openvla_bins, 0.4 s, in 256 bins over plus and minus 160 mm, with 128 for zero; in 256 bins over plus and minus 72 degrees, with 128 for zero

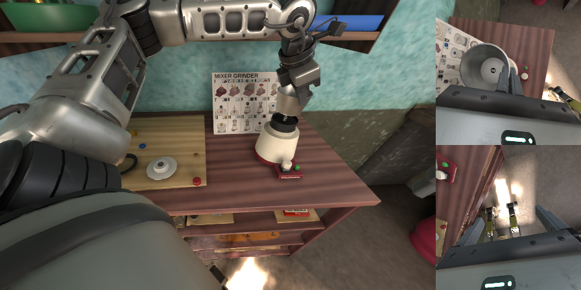R 332 85 172, 0 75 66, 75 44 -50, 110. L 236 -129 408, 49 51 71, 4 80 -60, 4. Head 42 42. Camera 435, 0 -75 -66

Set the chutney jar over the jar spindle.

128 128 128 128 128 128 255 128 145 143 128 128 128 1 128 128
